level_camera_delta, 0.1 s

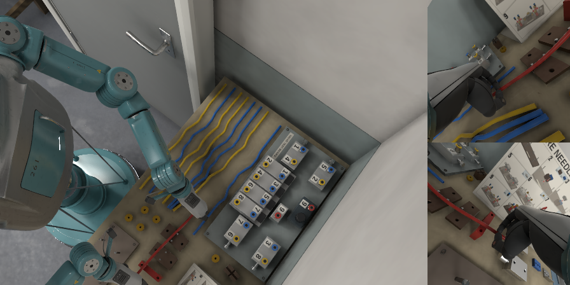R -249 1351 -49, 0 100 0, 80 0 -60, 0, tips 17 41 106, 18 57 108, 7 45 63. L -73 1396 150, 0 100 0, -78 0 62, 0, tips 18 -41 105, 19 -57 107, 6 -45 64. Base. Camera 1406, -1 97 26, 100 1 0

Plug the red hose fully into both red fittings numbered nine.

R503486508508494498500t505526477i507472476m500500500 L502484503500496501500t505474479i506526479m500501500 B500500500
